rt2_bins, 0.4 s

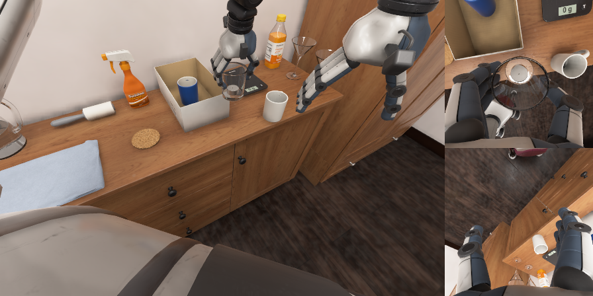R 509 -113 294, 0 0 -100, 0 100 0, 126, tips 0 -75 145, 23 74 147, 0 74 147, -23 74 147. L 694 140 207, 18 11 -98, 52 -86 0, 69, tips 0 45 145, 23 -36 147, 0 -41 147, -23 -34 146. Camera 172 21 511, 62 18 -77, 28 -96 0

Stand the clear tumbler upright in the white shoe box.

0 128 128 128 128 128 128 0 128 128 128 128 128 128 128 128 128 128 128 128 144 200 136 127 129 136 146 128 128 128 128 128 128 128 128 128 128 128 128
